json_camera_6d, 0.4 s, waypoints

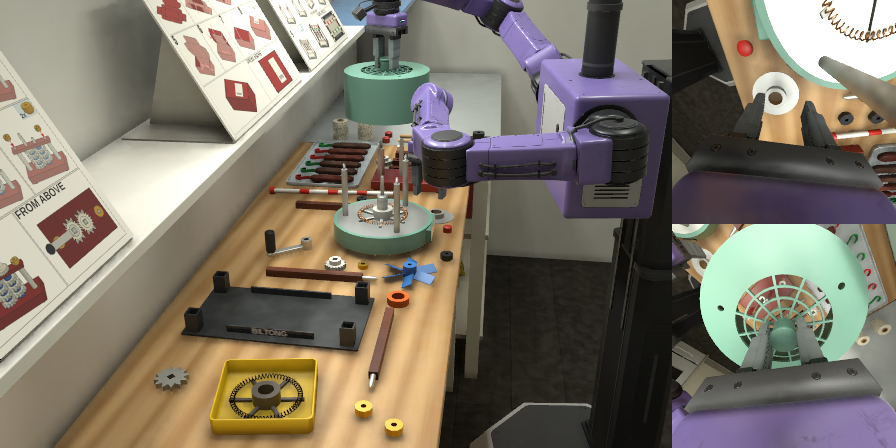R 127 -405 1820, 3 91 41, -74 -25 62, 35. L 220 -78 1694, 3 91 41, -88 -17 45, 51. Base. Camera 704, -3 -91 -41
{"right": {"position": [0.127, -0.405, 1.820], "rotation": [-0.667, 0.327, -0.669, -0.744, -0.254, 0.618], "gripper": 0.035}, "left": {"position": [0.220, -0.078, 1.694], "rotation": [-0.477, 0.373, -0.796, -0.879, -0.171, 0.446], "gripper": 0.051}, "base": [0.000, 0.000, 0.000]}

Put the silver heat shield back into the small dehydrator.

{"right": {"position": [0.128, -0.406, 1.820], "rotation": [-0.667, 0.327, -0.669, -0.744, -0.254, 0.618], "gripper": 0.025}, "left": {"position": [0.238, -0.064, 1.707], "rotation": [-0.456, 0.378, -0.806, -0.889, -0.162, 0.428], "gripper": 0.051}, "base": [0.000, 0.000, 0.000]}
